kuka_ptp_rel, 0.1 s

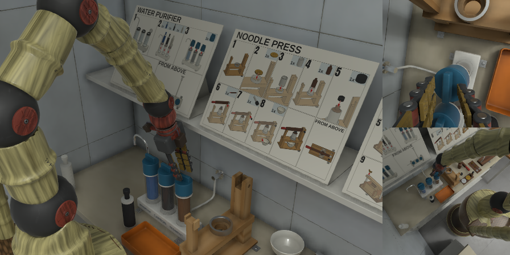R joints -23 -10 51 102 -14 21 105, 500 171 257, 28 3 -96, -90 -34 -28, 32. Torso joints 340. Camera -119 -680 992, 54 69 -48, 79 -61 -1

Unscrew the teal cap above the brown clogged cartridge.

PTP_REL {A1 0.03, A2 0.90, A3 -1.26, A4 0.90, A5 -0.17, A6 -0.56, A7 -10.21}
GRIP(12.3)
